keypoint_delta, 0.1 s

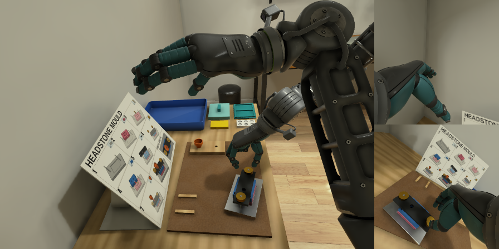R 118 509 544, 0 100 0, -98 0 19, 37, tips 15 21 124, 24 73 126, 6 73 125, -10 40 66. L -45 139 351, -78 57 26, 61 57 56, 96, tips 15 12 123, 21 -106 124, 4 -106 125, -13 -107 122. Camera 1435, -7 53 84, 99 13 0

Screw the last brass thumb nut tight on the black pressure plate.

R500500500505500499496500501t500498500i500501500m500501500r500500500 L500500500
